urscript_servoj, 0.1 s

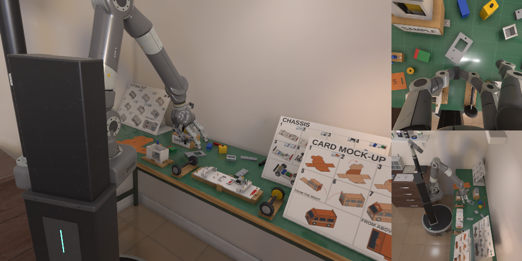R joints 12 6 -20 135 2 24 67, 439 -227 114, 27 -15 -95, -39 -92 3, 8, tips 0 -17 175, 30 96 176, 0 14 177, -30 95 176. Torso joints 691. Base. Camera -641 -450 539, 93 15 -33, 19 -98 7
servoj([0.2180, 0.1051, -0.3425, 2.3613, 0.0392, 0.4262, 1.1721])
rq_move(242)
set_thumb([0.000, -0.017, 0.175])
set_index([0.030, 0.096, 0.176])
set_middle([0.000, 0.014, 0.177])
set_ring([-0.030, 0.095, 0.176])
set_torso([0.691])
set_base([0.000, 0.000, 0.0000])

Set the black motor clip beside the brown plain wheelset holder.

servoj([0.3841, 0.1768, -0.3166, 2.2966, 0.1839, 0.4288, 0.8202])
rq_move(255)
set_thumb([0.000, -0.001, 0.168])
set_index([0.030, 0.095, 0.176])
set_middle([0.000, -0.010, 0.166])
set_base([0.000, 0.000, 0.0002])
